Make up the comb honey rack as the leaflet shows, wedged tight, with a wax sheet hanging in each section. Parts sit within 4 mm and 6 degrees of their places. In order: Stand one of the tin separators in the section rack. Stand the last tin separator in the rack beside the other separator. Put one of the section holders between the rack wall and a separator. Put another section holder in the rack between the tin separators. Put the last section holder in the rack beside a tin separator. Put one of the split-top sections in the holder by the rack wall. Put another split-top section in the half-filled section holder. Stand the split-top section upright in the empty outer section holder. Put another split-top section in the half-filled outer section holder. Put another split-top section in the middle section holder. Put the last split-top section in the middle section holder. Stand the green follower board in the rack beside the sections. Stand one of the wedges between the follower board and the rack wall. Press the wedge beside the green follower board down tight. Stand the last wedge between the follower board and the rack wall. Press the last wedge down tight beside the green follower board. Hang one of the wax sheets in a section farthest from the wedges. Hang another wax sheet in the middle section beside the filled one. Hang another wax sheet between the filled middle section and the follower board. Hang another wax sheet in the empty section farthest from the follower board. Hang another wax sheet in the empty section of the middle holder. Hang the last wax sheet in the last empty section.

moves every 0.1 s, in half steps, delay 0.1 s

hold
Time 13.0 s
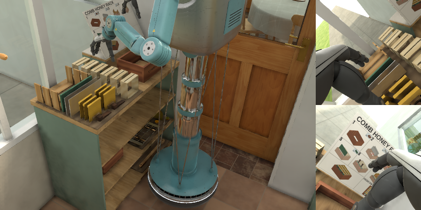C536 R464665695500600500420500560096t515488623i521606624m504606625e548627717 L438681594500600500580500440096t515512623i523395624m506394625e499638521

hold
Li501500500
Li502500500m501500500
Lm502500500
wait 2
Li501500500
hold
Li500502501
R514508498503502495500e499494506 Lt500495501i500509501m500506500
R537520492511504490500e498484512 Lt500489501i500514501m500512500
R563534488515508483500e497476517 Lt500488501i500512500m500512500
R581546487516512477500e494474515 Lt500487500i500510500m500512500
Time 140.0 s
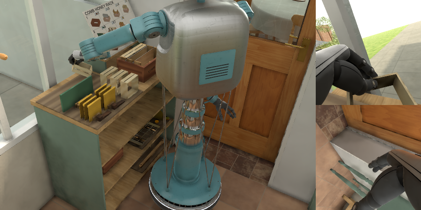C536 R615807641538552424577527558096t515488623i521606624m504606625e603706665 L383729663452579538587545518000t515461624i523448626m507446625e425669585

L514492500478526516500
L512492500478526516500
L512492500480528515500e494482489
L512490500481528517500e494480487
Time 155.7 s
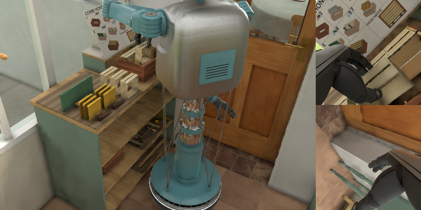C536 R615807641538552424577527558096t515488623i521606624m504606625e603706665 L483709684496600496586501448041t515482624i524425625m507425625e443640642

L495562497504498497500
L497560496e504534497
L497556496504500499500e504526499
L498544498
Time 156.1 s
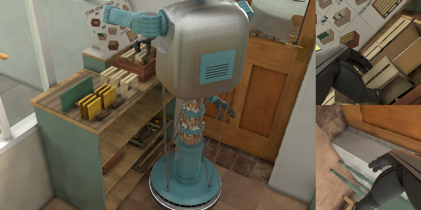C536 R615807641538552424577527558096t515488623i521606624m504606625e603706665 L482722684498600498586501449041t515482624i524425625m507425625e443648642

L498530498t500492499i500503500m499504499
L500514500t500497500i500501500m500501500
Lt500501500i500499500m500499500
Lt500501500i500499500
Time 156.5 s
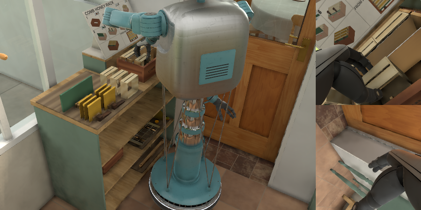C536 R615807641539552424577527558096t515488623i521606624m504606625e603706665 L482727684498600499586502449043t515483625i524425625m506425625e444652642

Lt500502500i500498500m500498500
Lt500502500i500498500m500497500
Lt500504500i500496500m500495500
Li500497500m500494500
hold
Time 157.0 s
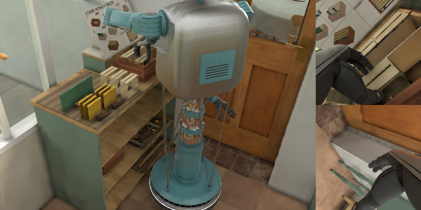C536 R615807641538552424577527558096t515488623i521606624m504606625e603706665 L482727684498600499586501449048t515486625i524422625m506422625e444652642

hold
Lm500501500
hold
hold
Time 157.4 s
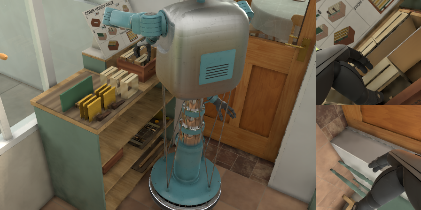C536 R615807641538552424577527558096t515488623i521606624m504606625e603706665 L482727684498600499586501449054t515488625i524420625m506418625e444652642

Lt500499500
L500496500
L500480500
L500462500
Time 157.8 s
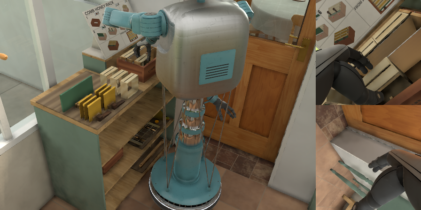C536 R615807641538552424577527558096t515488623i521606624m504606625e603706665 L482727684498600499586501449053t515487625i524420625m506419625e444652642

L500456500
L500460500
L500474500
hold
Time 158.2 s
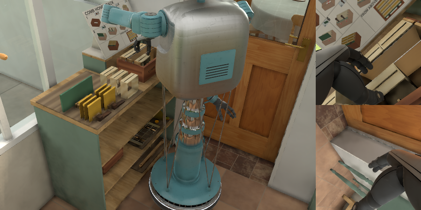C536 R615807641538552424577527558096t515488623i521606624m504606625e603706665 L482718684498600500586502449053t515487625i524420625m506419625e443647641

L500500500
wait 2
L498500500 B499500500
L496500503 B498499500
L493500505 B497498500
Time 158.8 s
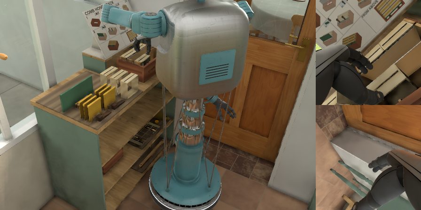C536 R615807641538552424577527558096t515488623i521606624m504606625e604706665 L482718684498600499586501449053t515487625i524420625m506419625e442647641

L491500508e498490498 B496497501
L489500508 B495496501
L487498508 B493495501
L484500511 B492494500
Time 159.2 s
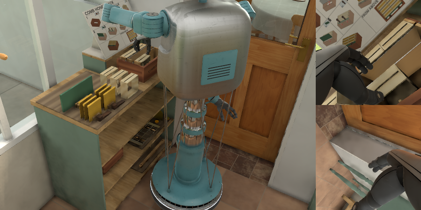C536 R617807640539552424577527558096t515488623i521606624m504606625e605706663 L481718684498600499586501449053t515487625i524420625m506419625e444645639

L482500513 B491494500
L480500515 B491494501
L478500516 B490493502
L478500516 B489492501
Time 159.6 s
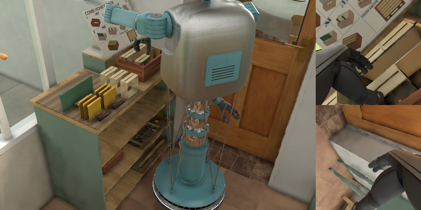C536 R621807637539552424577527558096t515488623i521606624m504606625e609706661 L481718684498600499586501449053t515487625i524420625m506419625e446645635

L476498516 B488492501
L477498518500502500500 B488491501
L473500519 B487491501
L473500519i500499500 B487491501
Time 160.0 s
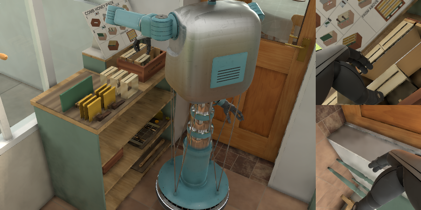C536 R627807634539552424577527558096t515488623i521606624m504606625e614706658 L482718684498600499586501449053t515487625i524420625m506419625e450644630

L473500519 B487491502
L473500519 B487491502
L473500519e495492497 B487491501
L475500518e495490497 B487491501
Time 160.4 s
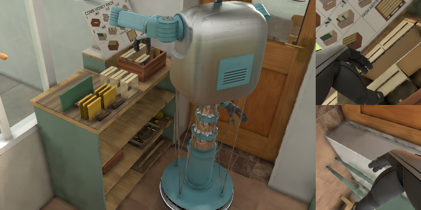C536 R633807630539552424576527559096t515488623i521606624m504606625e620706654 L481718683498600499586501449053t515487625i524419625m506419625e454644624

L475500518 B487491501
L475500518 B488491501
L476500516500502500500 B489492501
L476500516 B489493501
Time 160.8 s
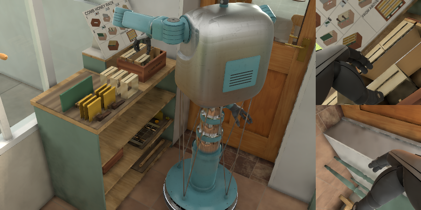C536 R639807627540552425576527559096t515488623i521606624m504606625e626706651 L481718684498600499586501449053t515487625i524419625m506419625e460643619

L476500516 B489493501
L480500513 B490493501
L484500511 B492494501
L486500511 B493495501
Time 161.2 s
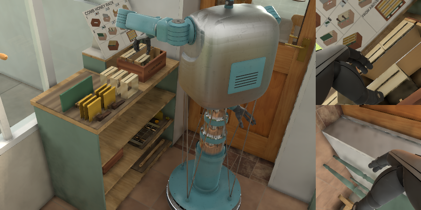C536 R643807624540552425576527559096t515488623i521606624m504606625e630706648 L481718683498600499586501449053t515487625i524419625m506419625e464643615

L486500511 B494496501
L489500508 B494496501
L491500506 B495497500
L495500505 B497498500
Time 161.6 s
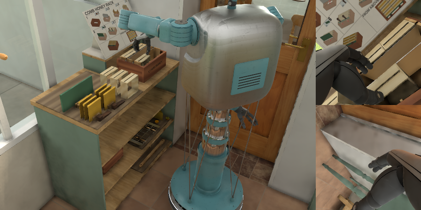C536 R646807622540552425576527559096t515488623i521606624m504606625e633706646 L481718683498600499586501449053t515487625i524419625m506419625e467643613

hold
hold
hold
L500500500
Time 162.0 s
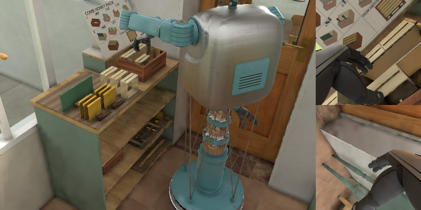C536 R646807622540552425576527559096t515488623i521606624m504606625e634706646 L481718683498600499586501449053t515487625i524419625m506419625e468643613

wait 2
L479500481t500501500i500499500m500499500
L455500461
L432500444
L420500434500502498500e450486417
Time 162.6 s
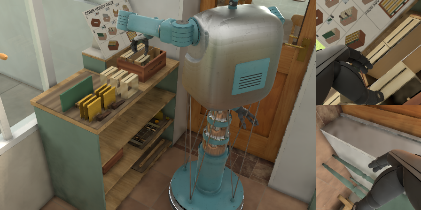C536 R646807622540552425576527559096t515488623i521606624m504606625e634706646 L476718680498600499586501449054t515488625i524419625m506418625e464643608

L415500429e452488407
L415500427e460490405
L413502427502500498500e468492406
L413502427
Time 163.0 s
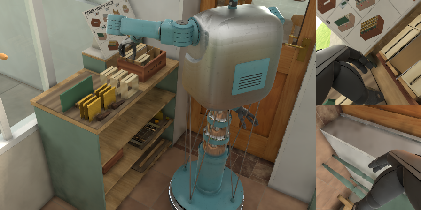C536 R646807622540552425576527559096t515488623i521606624m504606625e634706646 L459718665499600499586501448054t515488625i524418625m506418625e455641589

L415506427500502500500
L420512432500502500500
L436520444
L453524461
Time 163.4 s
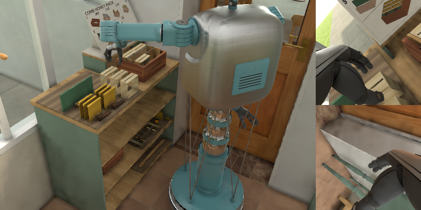C536 R646807622540552425576527559096t515488623i521606624m504606625e634706646 L441719649500600500585500447054t515488625i524418625m506418625e451641570

L477518482
L493506495
hold
L500500500
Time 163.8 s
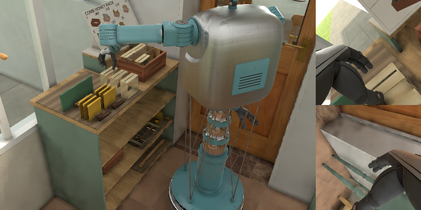C536 R646807622540552425576527559096t515488623i521606624m504606625e634706646 L435722644500600500585500447054t515488625i524418625m506418625e451642565

L500502500
L500514500
L502528500
L502534500e501506516
L500532500500498500500
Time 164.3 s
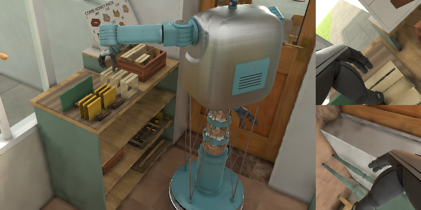C536 R646807622540552425576527559096t515488623i521606624m504606625e634706646 L435725644500600500585500448054t515488625i524418625m506418625e451643566

L500518500
hold
L500500498
Lt500497500i500503500m500503500
